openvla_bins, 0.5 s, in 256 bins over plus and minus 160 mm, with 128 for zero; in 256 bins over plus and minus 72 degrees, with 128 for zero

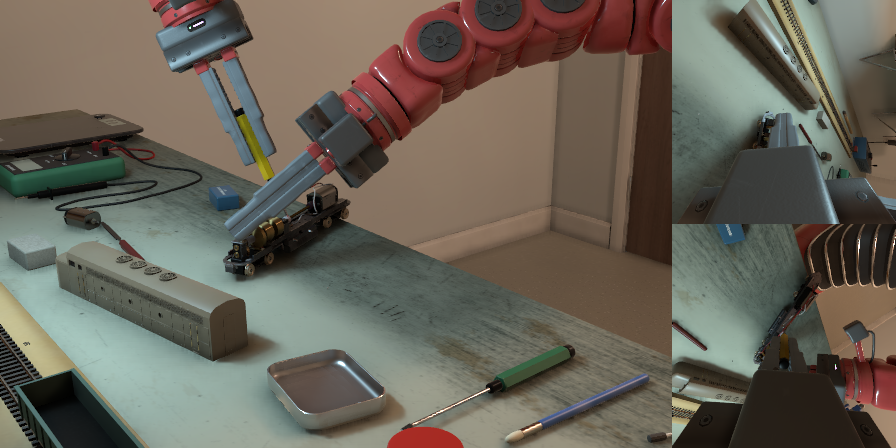R -78 -74 826, 41 91 11, 91 -40 -9, 10. L -84 1 751, -76 65 -7, -63 -76 -14, 0. Camera 1140, -3 -95 -32

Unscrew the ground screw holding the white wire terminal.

129 128 127 119 108 126 2 128 128 128 128 128 128 0
